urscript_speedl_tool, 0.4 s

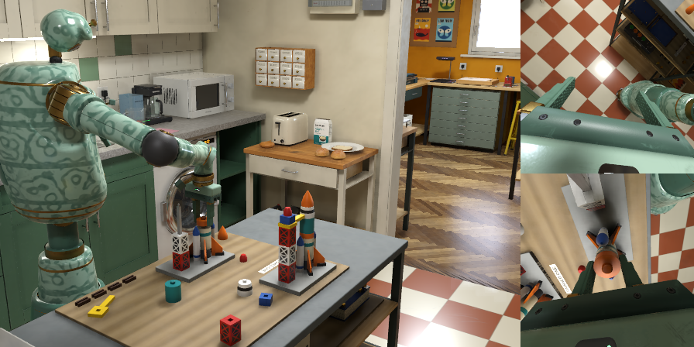R -178 614 1634, -1 100 0, -81 -1 58, 43. L -609 489 2229, 50 87 -4, -8 0 -100, 110. Base. Camera 759, 0 27 96, 100 0 0

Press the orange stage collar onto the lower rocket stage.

speedl(in_tool([0.001, 0.000, 0.036, 0.00, 0.00, 0.00]), a=5) # right
rq_move(179) # right
speedl(in_tool([0.000, 0.000, 0.000, 0.00, 0.00, 0.00]), a=5) # left
rq_move(0) # left
set_base([0.000, 0.000, 0.000])
